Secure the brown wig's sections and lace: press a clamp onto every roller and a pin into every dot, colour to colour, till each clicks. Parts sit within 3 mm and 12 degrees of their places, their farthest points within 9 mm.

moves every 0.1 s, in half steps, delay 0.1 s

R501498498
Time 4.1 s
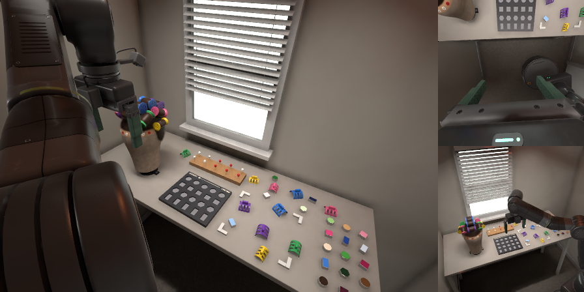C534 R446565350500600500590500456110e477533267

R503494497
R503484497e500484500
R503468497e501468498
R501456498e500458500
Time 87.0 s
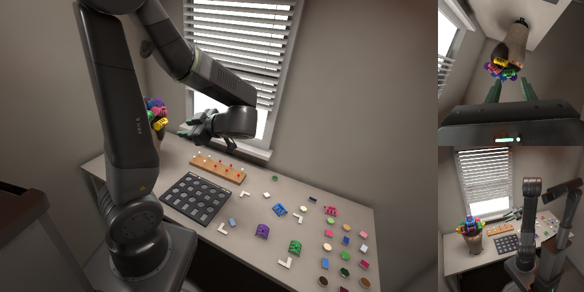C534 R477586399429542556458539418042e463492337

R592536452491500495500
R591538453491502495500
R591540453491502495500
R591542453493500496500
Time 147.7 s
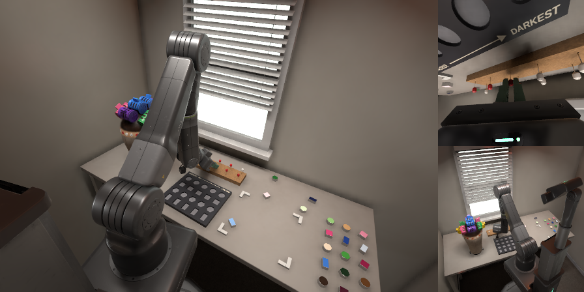C534 R506657442560568542443500582010e480528407

R500474500
R498454499500502503500
R494444495502506507500
R491444492504512514500
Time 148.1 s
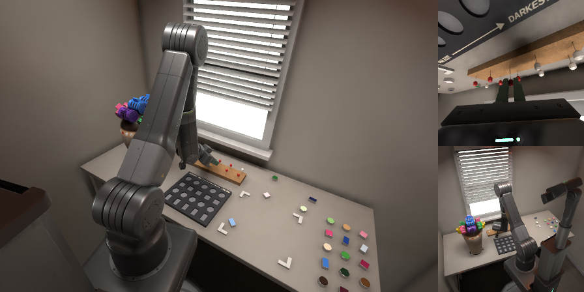C534 R506651442560569541444499583010e478523403

R485452487505520522500
R478458482503524528500
R473460480504524529500
R468460479504524529500
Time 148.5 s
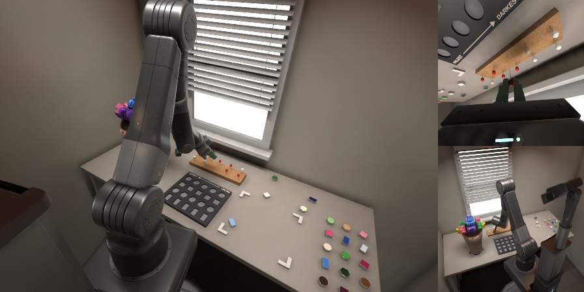C534 R502641440553578535458488590010e472511391

R465460476503526528500
R462460474503526528500
R459458471505526528500
R457458470505526528500
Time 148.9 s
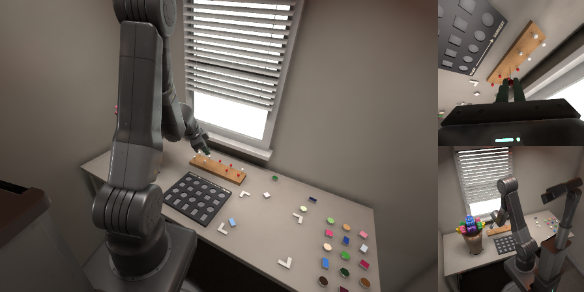C534 R494632435541587529479478595010e462503378

R454460467504526529500
R450460469503526531500
R447460469503526531500
R447462469501526530500
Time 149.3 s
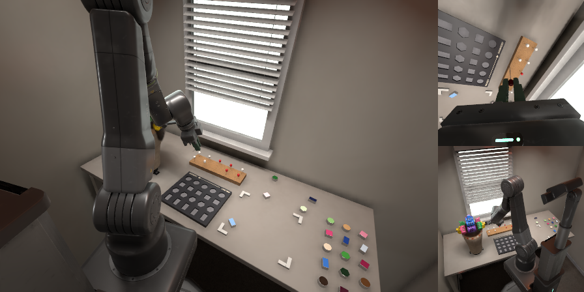C534 R484623429526593527502472596010e455496363

R447464469501526530500
R446464471503526531500
R446464474504524529500
R448466475504524529500
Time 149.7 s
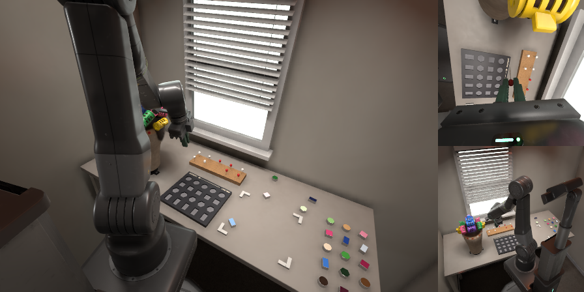C534 R472615423510596526526472592010e453493347

R448470478503526531500
R450472479503526531500
R451476480504524529500
R453478484504524529500
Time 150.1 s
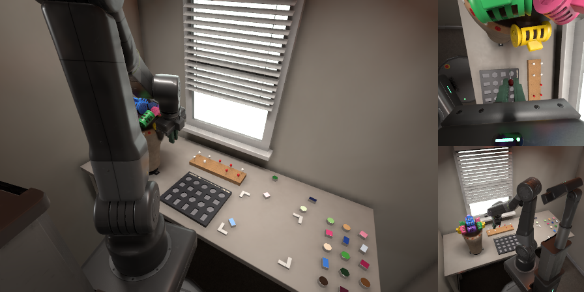C534 R461609418494596529549477584010e454491334

R455482488503524531500
R460486492504524529500
R463490495504526529500
R466496500503524528500
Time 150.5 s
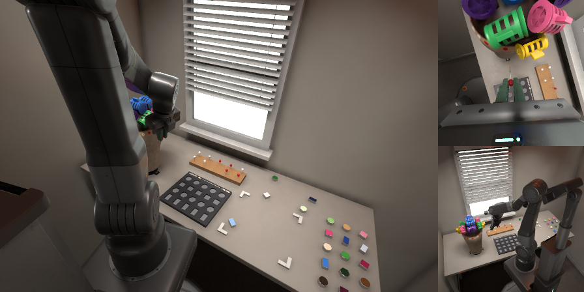C534 R451605416479592535567487573010e454491326

R471502504504520524500
R475506508502516520500
R482508509501510514500
R491508508501506508500
